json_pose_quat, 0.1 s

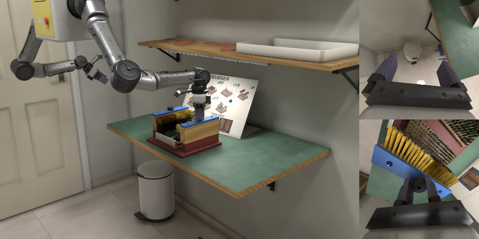R 358 -556 162, 0 0 -100, 69 72 0, 30. L 318 288 205, 72 -26 -65, -34 -94 0, 92. Base. Camera -617 -1698 638, 57 76 -31, 79 -61 -3
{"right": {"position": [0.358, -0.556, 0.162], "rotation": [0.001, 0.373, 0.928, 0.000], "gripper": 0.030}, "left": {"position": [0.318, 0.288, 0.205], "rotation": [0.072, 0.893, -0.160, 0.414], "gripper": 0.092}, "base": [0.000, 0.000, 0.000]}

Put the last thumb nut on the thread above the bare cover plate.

{"right": {"position": [0.359, -0.555, 0.157], "gripper": 0.020}}
